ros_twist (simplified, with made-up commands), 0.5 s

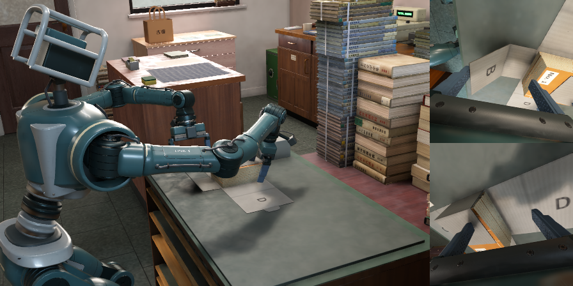R 593 -157 74, -11 32 -94, -44 -86 -24, 110. L 437 -5 101, -10 -29 -95, 97 -26 -3, 110. Base. Camera -401 -1331 726, 54 77 -34, 80 -59 -5

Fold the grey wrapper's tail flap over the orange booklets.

right_twist: {linear: {x: 0.000, y: 0.000, z: 0.000}, angular: {x: 0.00, y: 0.00, z: 0.00}}
right_gripper: {position: 0.110}
left_twist: {linear: {x: 0.079, y: -0.005, z: -0.015}, angular: {x: -0.24, y: -0.56, z: 0.00}}
left_gripper: {position: 0.110}
cmd_vel: {linear: {x: 0.000, y: 0.000}, angular: {z: 0.000}}
